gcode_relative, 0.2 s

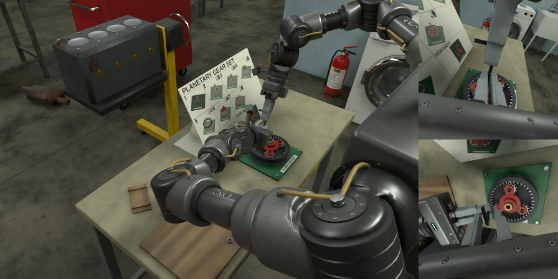R 521 -258 180, -7 38 -92, 19 -90 -38, 23. L 512 -237 143, 19 -91 -38, -98 -21 0, 5. Base. Camera 45 527 821, 53 -56 -64, -72 -69 1

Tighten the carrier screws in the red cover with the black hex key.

T1 G91 G1 X-0.7 Y0.0 Z-0.3 A0.0 B0.0 C0.0 S0.4
T2 G91 G1 X0.0 Y0.0 Z0.0 A0.0 B0.0 C0.0 S0.0
